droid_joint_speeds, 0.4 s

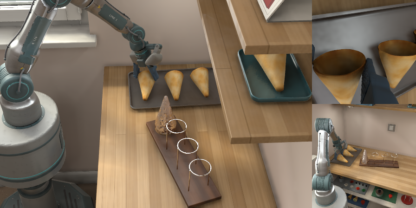R joints -6 25 112 -14 23 148, 608 34 58, 35 -6 -94, 70 -64 30, 81. Torso joints 125. Base. Camera 149 -1480 1291, 22 72 -66, 96 -29 0

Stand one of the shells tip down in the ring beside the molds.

[0.00, 0.01, -0.01, 0.00, -0.01, 0.00, 0.07, 0.000, 0.000, 0.000, 0.000]
